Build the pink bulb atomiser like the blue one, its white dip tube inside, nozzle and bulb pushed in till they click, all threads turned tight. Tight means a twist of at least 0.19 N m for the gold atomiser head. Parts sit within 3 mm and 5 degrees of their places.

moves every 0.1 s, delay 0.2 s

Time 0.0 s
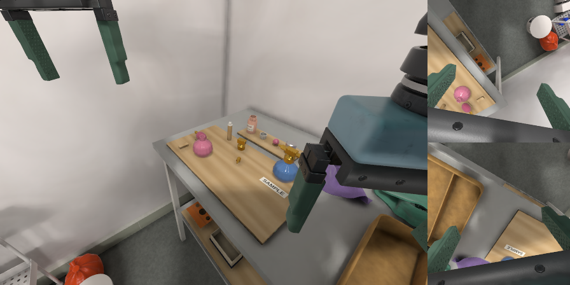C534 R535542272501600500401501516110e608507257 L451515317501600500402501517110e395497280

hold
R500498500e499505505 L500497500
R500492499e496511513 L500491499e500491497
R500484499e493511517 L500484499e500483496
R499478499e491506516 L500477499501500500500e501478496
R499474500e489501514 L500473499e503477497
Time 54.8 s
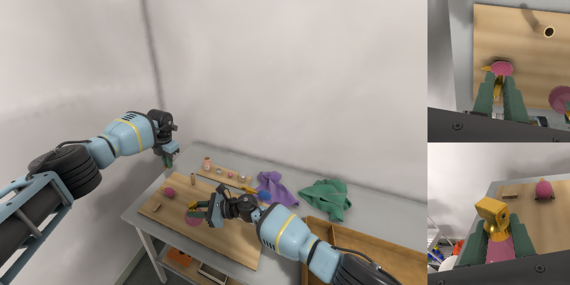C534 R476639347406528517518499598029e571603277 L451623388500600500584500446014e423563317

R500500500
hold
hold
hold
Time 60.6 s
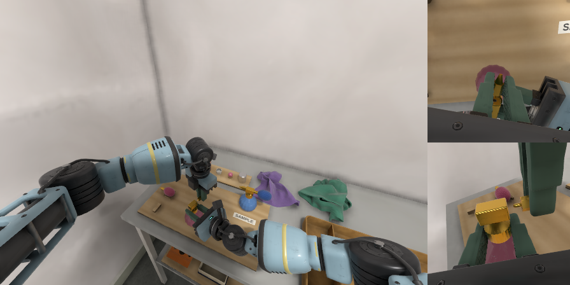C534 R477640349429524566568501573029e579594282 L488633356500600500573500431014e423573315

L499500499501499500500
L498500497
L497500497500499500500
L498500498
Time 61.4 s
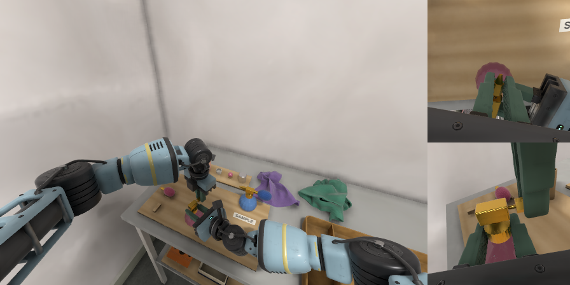C534 R477640349429524566568500573029e579594282 L487633354501600501574500432014e421573314

R506501506498503501500 L494500493498500502500
R508501508 L492500491497500503500
hold
hold
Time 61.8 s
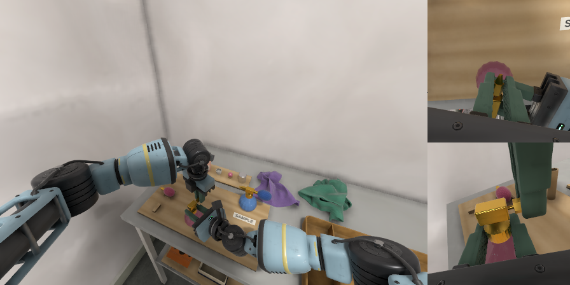C534 R476640349429524566568500573029e579594282 L486633354501600502574500432014e420573314

R508501508 L497501497498500502500
R506501506499502500500 L499501499498500501500
R504501504500501500500 L500501500499500501500
R503501502501500499500 L501501501500500500500
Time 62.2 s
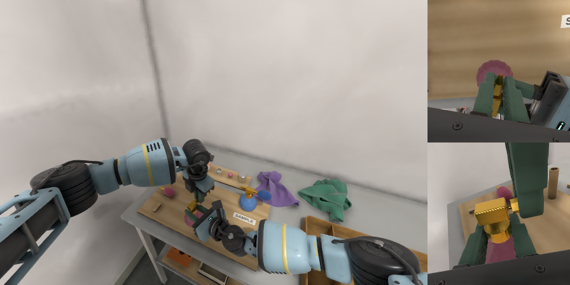C534 R476640349429524566568501573029e579594282 L486632353500600501573501432014e419573314

R502501502 L501501501
hold
hold
R502500501501501499540 L501501501500500500529
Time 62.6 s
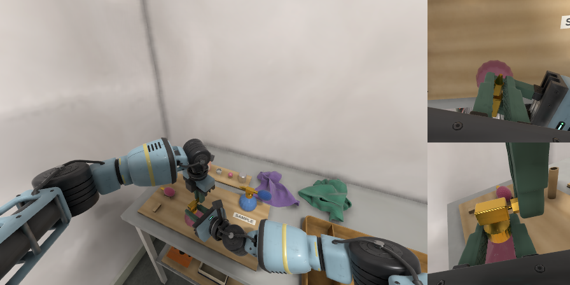C534 R477640349429524566568501573029e579594282 L487633354500600501574500432014e420573314

R502500501501501499540
R501500501501500499540 L501501501
R499500501500500500537 L500498501
R499500500500500500500 L500490500
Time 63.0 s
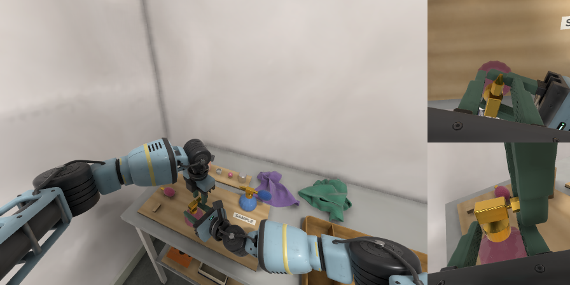C534 R477640349429525566569500573055e579594282 L487633354500600501574500432042e420573314

L498482501500502500500
L489481508499511501500
L478487515498521502500
R502500503 L467501523498531503500
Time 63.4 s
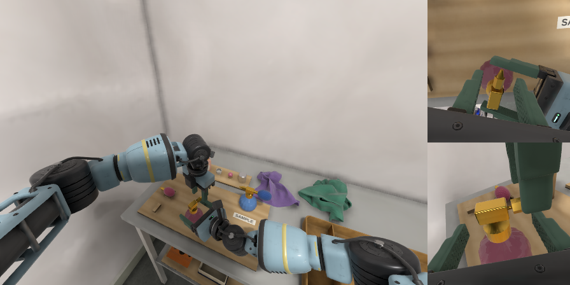C534 R477640349429525566568500573084e579594282 L486628354500600501571500430043e420571315

R504500505500499500500 L460515527497538504500
R505499506 L458521529498541505500
R506496506500499500500 L457521531499542505500
R505491506 L459520529500540505500
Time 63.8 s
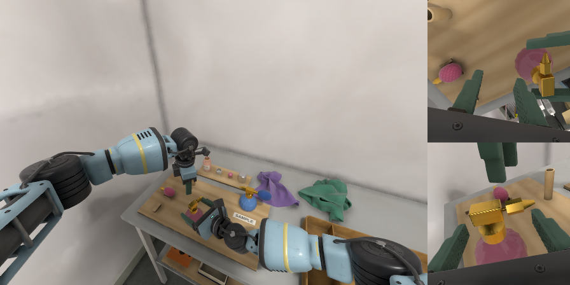C534 R478640351429525566568500573084e579594282 L471630365495600498530500405043e417568315

R502487503 L464518526500536505500
R500487500 L471514521501529504500
R500490500 L480509515501520502500
R500494500 L489506508501511501500
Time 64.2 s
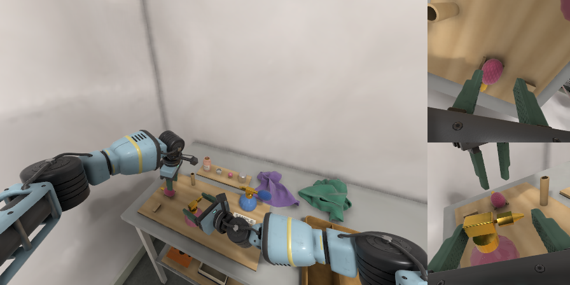C534 R480636352428524565567500574084e581592283 L455638377488599503474500403043e417568314

L496503503500505501500
hold
hold
hold
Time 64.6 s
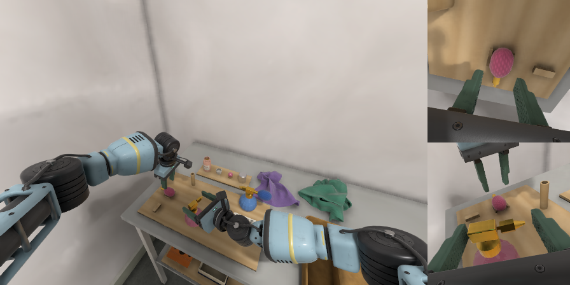C534 R480634352428525565567500574084e582589284 L450640380487599505460500408043e416569314

R500500500500500500460 L500508499500501500508
R499500499500500500460 L499517499500502499500
R499500499500500500460 L499524498
R498499499500500500460 L500523499501501500500
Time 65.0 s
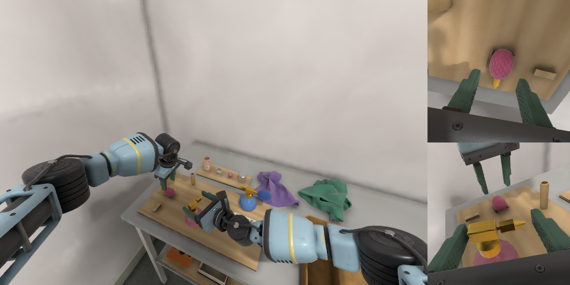C534 R480634352428524565567500574076e582589284 L450643380487599505459500409051e417570314

R499499499500500500460 L500521500
R498499498500500500460 L501517500
R499499499500500500460 L500510499
hold
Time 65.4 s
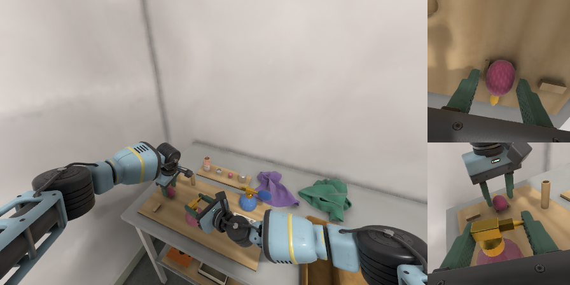C534 R479634352428525565567500574059e582589284 L450651380487599506458500409051e419574313

hold
L500500500
hold
hold
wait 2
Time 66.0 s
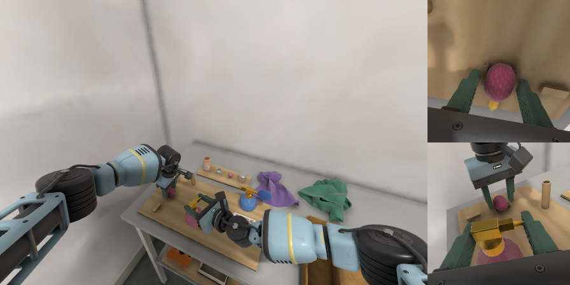C534 R479634351428525565567500574059e582588285 L450654380487599506458500409051e420576313

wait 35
R500501500500500500521 L500500500500500500460
R500502500 L500500500500500500460
R500504500 L500500500500500500460
R500507499 L500500500500500500490
R500513499 L500500500500500500490
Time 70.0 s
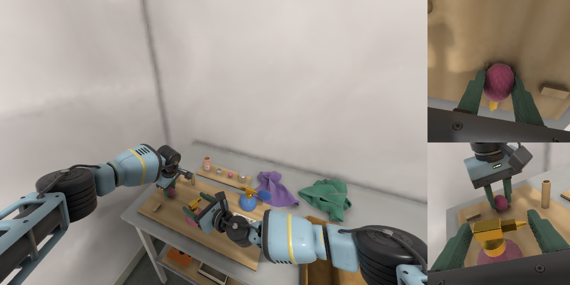C534 R479634352428525565567500574075e581589285 L450654380487599506458500409036e420576313

R499517498 L500500500500500500490
R496512494e494508496 L500500500500500500490
R493504492500501500500e495500501 L500500500500500500490
R494500494e496499502 L500500500500500500490
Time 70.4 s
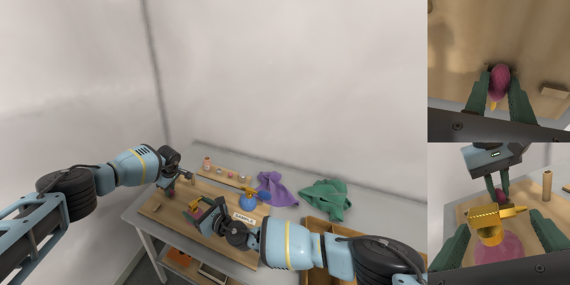C534 R479640351428525565567500574080e580593282 L450654380487599506458500409024e420576313

R498501498500501500500e499500501 L500501500500500500490
L500500500500500500490
R500500500
hold
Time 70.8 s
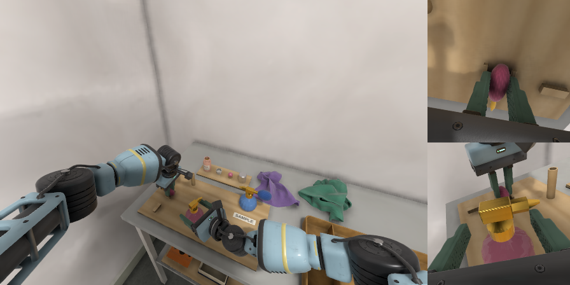C534 R477640349429525566569500573080e579594282 L450654379487599506458500409023e420576313

hold
R500500500500500500460 L500492500500501500500
R500499500500500500460 L501483497500504500500
R500499501500500500460 L504478489500513499500
R501500500500500500460 L508479478499525499500
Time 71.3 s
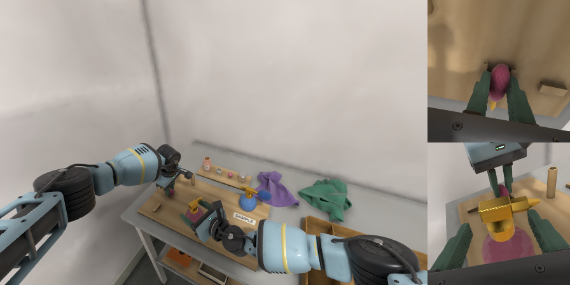C534 R477640349429525566568500573075e579594282 L450653379487599506457500410023e419575313

L511482469498535499500
R500500500 L513485463498541499500
L514487460497544499500
L514486460497545499500
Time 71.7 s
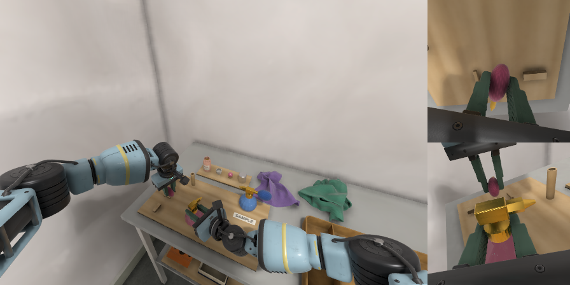C534 R477640349429525566569500573029e579593282 L453644371491599510429501429023e407570311

L514486461497545499500
L514487460497545500500
L514487460498544500500
R500500501 L513487462498543500500
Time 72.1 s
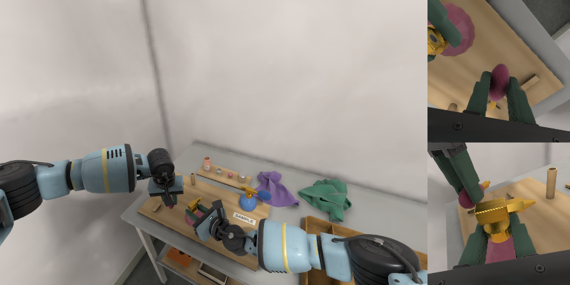C534 R477640349429525566568500573029e579593283 L460637351500600510400500497023e397566307

L512490467498538500500
R501500501 L511493474498531501500
L510499486499521501500
L509504497499511500500
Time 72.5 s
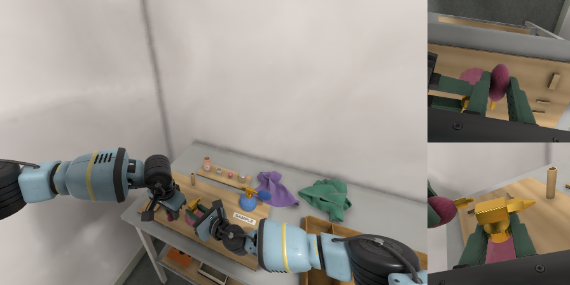C534 R477640349429525566568501573029e579593283 L465632337504600507414500550023e392563305

L505504501499504500500
L502501501500501500490
L500500500500500500490
L500500500500500500490
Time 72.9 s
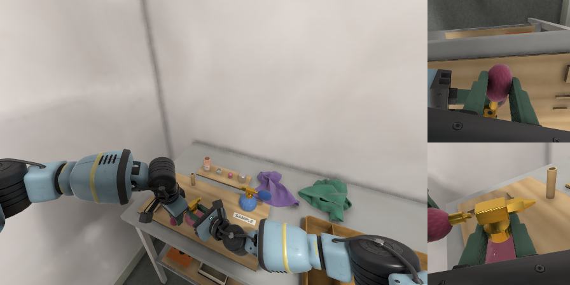C534 R477640349429525566568501573029e579594282 L468633334504600505426500567029e394564306

L500500500500500500490
L500500500500500500490
L500500500500499500490
L500500500500499500490
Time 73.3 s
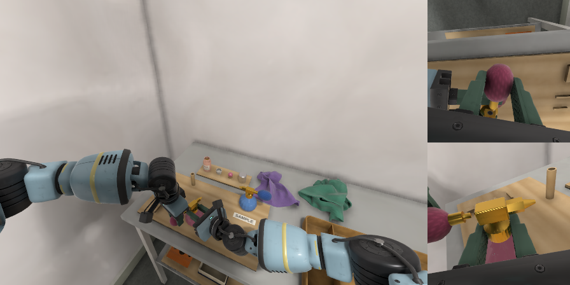C534 R477640349429525566568501573029e579594282 L468633334504600505426500568034e394564306

hold
L500500501500501500500
L501500502501502499500
L503501503502504498500
L503501503
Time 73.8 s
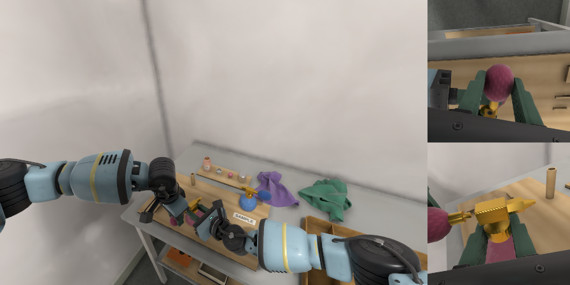C534 R477640349429525566568501573029e579594282 L468633334504600505426500567035e394564306

L502500502
L502500502
L502500502
R499500499 L503500503
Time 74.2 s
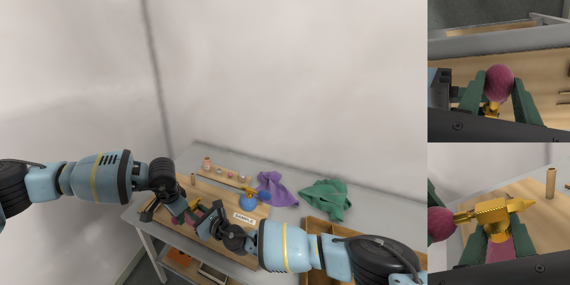C534 R477640349429525566568501573029e579593282 L469633335506600506429500570035e394564306

R498500498501499499500 L503500504
R497500497502498499500 L504500506501500499500
R495499495 L506500507
R494499493501498499500 L505500506502500499500
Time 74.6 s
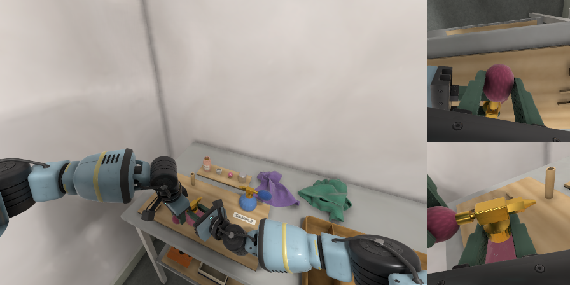C534 R477640350430525566569501573029e579593283 L470633336506600506429500570035e396564307

R493499493
hold
hold
R493499492501497500500 L504500505502499498500
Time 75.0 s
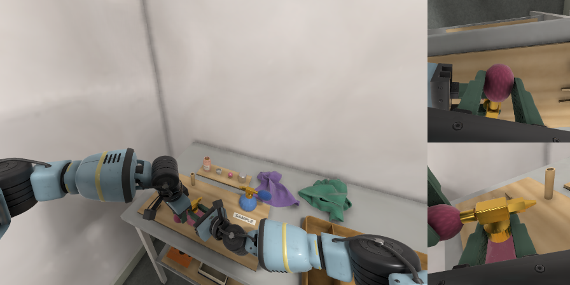C534 R477640350430525567569500573029e579593282 L471633336506600506429500570035e396564307

R491499491502496499500 L505500506
R489499489 L506500507503500498500
R488499487502496499500 L506500508
R487499486502495499500 L507500509
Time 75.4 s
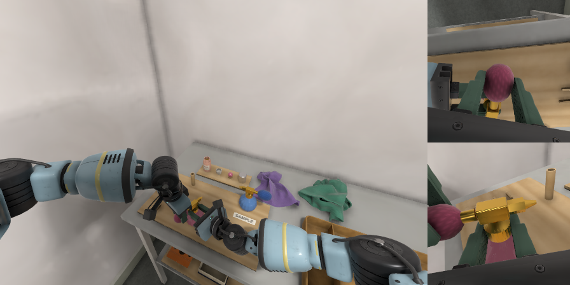C534 R478640350429525566568499573029e579594282 L471633337507600507429500570035e396564307

L507500509503499497500e503498502
hold
hold
R489499488500497500500 L505500507502499499500
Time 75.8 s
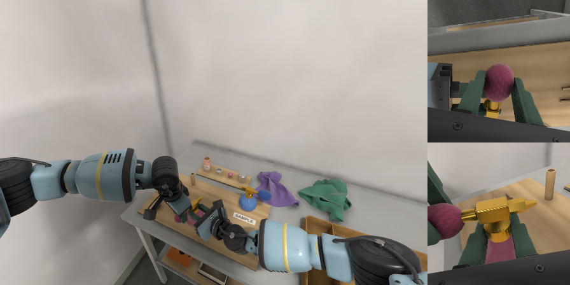C534 R478640350429524566568498574029e579594282 L471633337507599507429500571035e396564307

R492499491500498500500 L503500504501499500500
R494499494499499501500 L501500502
R496499497499500501500 L499500501500499500500
R499499499498501502500 L498500500
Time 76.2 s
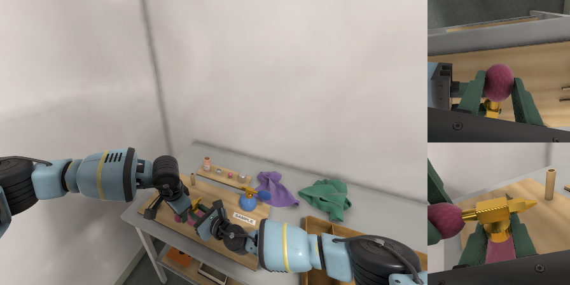C534 R477640349429525566568498574029e579594282 L471633337506600506429500571035e396563308

R501499502 L498501499500499501500
R502499502499502501500 L498501499
hold
hold
